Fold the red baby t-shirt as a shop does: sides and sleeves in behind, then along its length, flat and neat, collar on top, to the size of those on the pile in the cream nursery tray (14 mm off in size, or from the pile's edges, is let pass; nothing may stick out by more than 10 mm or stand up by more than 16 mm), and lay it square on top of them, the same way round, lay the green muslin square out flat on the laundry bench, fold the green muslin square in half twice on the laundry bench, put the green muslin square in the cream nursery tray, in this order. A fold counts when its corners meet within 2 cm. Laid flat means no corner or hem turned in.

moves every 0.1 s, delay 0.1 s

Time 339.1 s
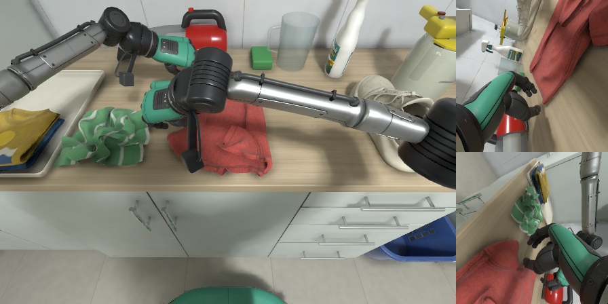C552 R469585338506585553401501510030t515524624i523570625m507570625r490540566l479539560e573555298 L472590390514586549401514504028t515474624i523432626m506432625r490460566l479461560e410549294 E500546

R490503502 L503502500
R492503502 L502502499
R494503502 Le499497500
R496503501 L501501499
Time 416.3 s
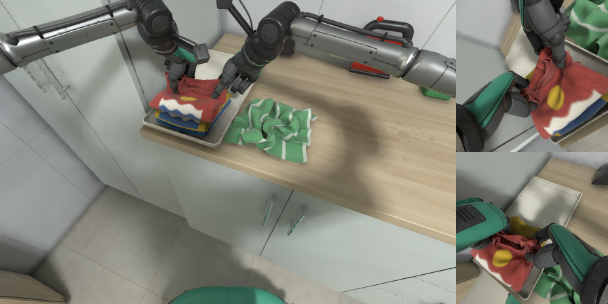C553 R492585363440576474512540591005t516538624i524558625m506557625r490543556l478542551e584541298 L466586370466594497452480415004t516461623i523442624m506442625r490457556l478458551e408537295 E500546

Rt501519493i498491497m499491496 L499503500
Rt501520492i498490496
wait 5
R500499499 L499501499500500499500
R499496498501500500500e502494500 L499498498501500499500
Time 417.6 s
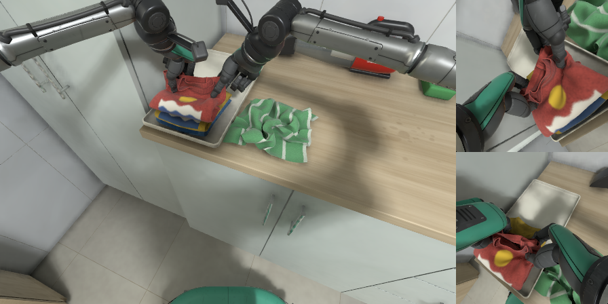C553 R492583362440576476512538592004t516538624i524557625m506556625r490543556l478542551e585539297 L466584369467594498452482414004t516461623i523442624m506443625r490457556l478458551e406536293 E500546

R498489495502500500500i499496498 L498490496502499499500
R498489495502500500500 L498490495502500499500
R498488495503500500500i499495499 L498489495502500498500
R498487493503500500500 L497488495502500498500
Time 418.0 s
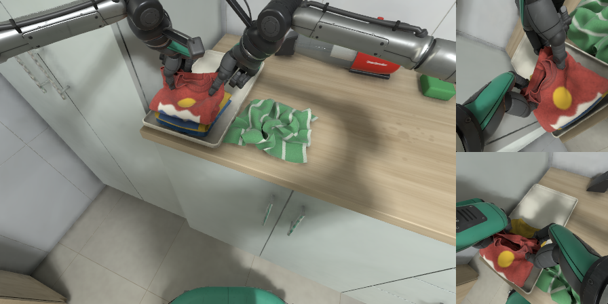C553 R491579360440577478512536593005t516537624i524558625m506557625r490543556l478542551e586537297 L465580368468595501452485414004t516461623i523442624m506443625r490457556l478458551e404534292 E500546

R497486492503500499500 L497487493502501498500
R496485491503500499500 L497486492503501498500
R496484489504500500500 L496486491503500498500
R496484488504500500500 L496485489502500498500
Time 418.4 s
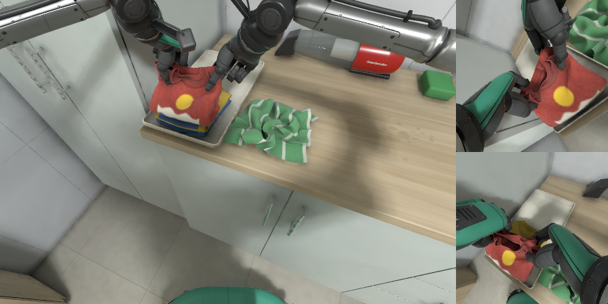C553 R489573357441579482513531594004t516537624i524557625m506557625r490543556l478542551e588535297 L464575365472596505451490414004t516461623i523442624m506442625r490457556l478458551e400533289 E500546

R495484487503500499500 L496484488502500498500
R495484487503500499500 L495485488503500498500
R495485486504500500500 L494487487503501498500
R495486485504501500500 L494487487503501497500
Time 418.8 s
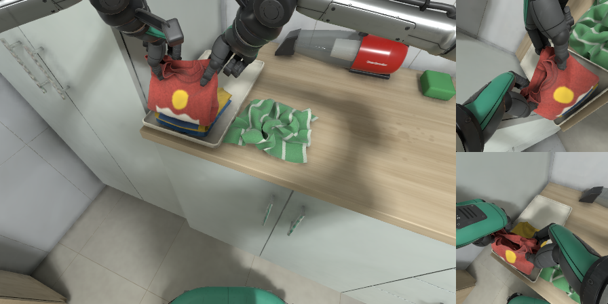C553 R487566352442580487513525596004t516537624i524557625m506557625r490543556l478542551e589532296 L462568360474596509451495413004t516461623i523442624m506442625r490457556l478458551e395532285 E500546

R494488485504501499500e502490499 L495489486503500497500
R493490484503500499500 L494491484503500498500
R493491482503500499500 L493492483503501498500e485496483
R492491480504500500500 L493492482503501498500
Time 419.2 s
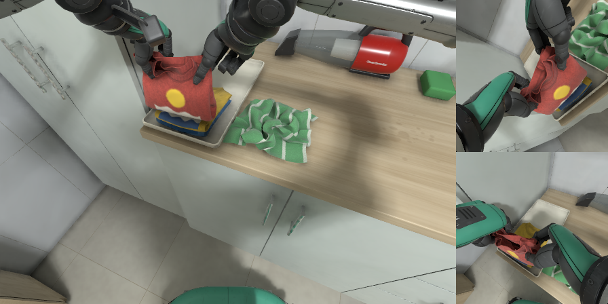C553 R485561345442581492514519597004t516537624i524558625m506557625r490543556l478542551e590528296 L460564354478596515450502414004t516461623i523442624m506442625r490457556l478458551e389531279 E500546

R492493480504500500500 L493493482503501498500
R494494482504501499500 L494494483503500498500
R495496487503501499500 L495497488502500498500
R497499492502500500500 L497499492501501499500
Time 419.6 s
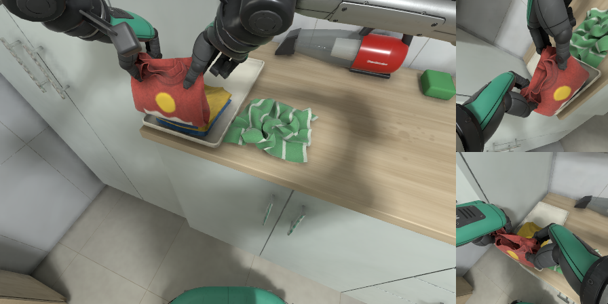C553 R482558337443582498515513598004t516537624i524558625m506557625r490543556l478542551e589527296 L457560347481596520449508414004t516461623i523442624m506442625r490457556l478458551e383530271 E500546

R499503496 L499503496
R500506499499500500500 L500506499
R500509499 L500509499499500501500
R500510499499500500500 L500511499498500501500
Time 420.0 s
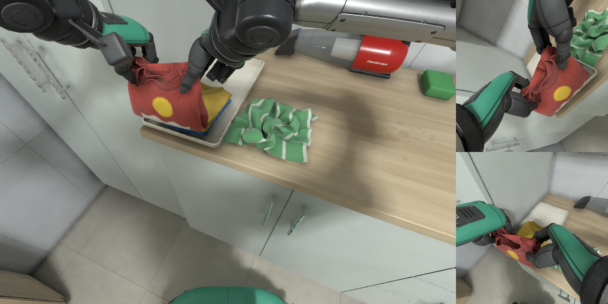C553 R481559335443582499516512598004t516537624i524558625m506557625r490543556l478542551e589527296 L456561344483596521448510415004t516461623i523442624m506442625r490457556l478458551e381531268 E500546

R500510499498500500500e500502500 L500511499
R500510500498500501500e501501499 L500509500499500501500
R501508503497500501500 L501507503498499502500
R503506507496500501500 L503506506497499502500
